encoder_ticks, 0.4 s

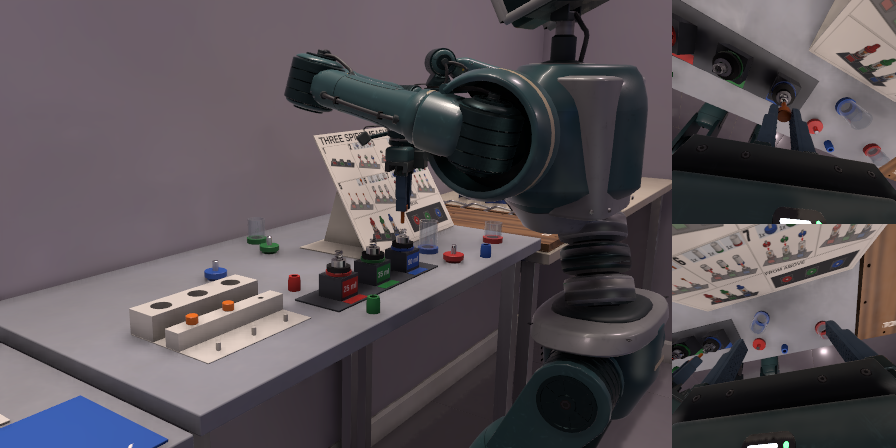R joints 97 65 -78 107 -82 106 -136, 419 -317 217, 0 0 -100, -1 -100 0, 110. L joints 103 2 -98 95 -78 82 -73, 362 -79 140, 0 0 -100, 26 -97 0, 17. Torso joints 405. Base. Camera -346 1084 406, 59 -78 -22, -80 -60 0
3146,2789,1156,3271,1115,3252,503,110,3218,2067,938,3134,1164,2981,1216,17,405,0,0,2048

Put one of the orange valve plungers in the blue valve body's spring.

3146,2789,1156,3271,1115,3252,503,110,3213,2067,933,3140,1157,2974,1221,0,405,0,0,2048
